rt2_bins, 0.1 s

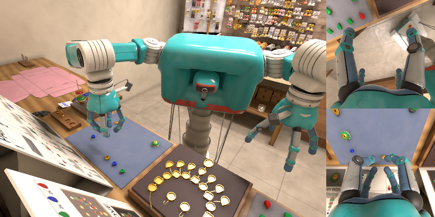R 522 -254 92, 0 0 -100, 94 34 0, 27, tips 0 -20 123, 20 0 124, 0 20 124, -20 0 123. L 486 202 120, 0 0 -100, 0 -100 0, 126, tips 0 73 123, 73 0 123, 0 -73 123, -73 0 123. Base. Camera 893 -3 431, -83 -20 -53, -25 97 3

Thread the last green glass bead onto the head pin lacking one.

0 141 142 120 128 128 128 200 128 128 128 128 128 128 128 128 128 128 128 128 128 128 128 128 128 128 0 128 128 128 128 128 128 128 128 128 128 128 128 128 128 128
